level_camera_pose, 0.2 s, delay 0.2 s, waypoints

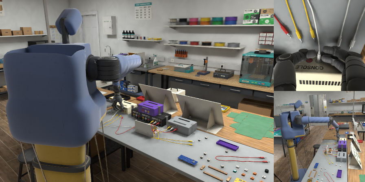R -200 858 2067, 3 100 3, -74 0 67, 15, tips 0 -19 159, 15 18 160, -15 18 160. Base. Camera 890, 0 30 95, 100 1 0
R450715767503600503426500567015t500500500i500500500m500500500 B500500500

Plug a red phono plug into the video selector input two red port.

R450714767503600504427499568016m500501500
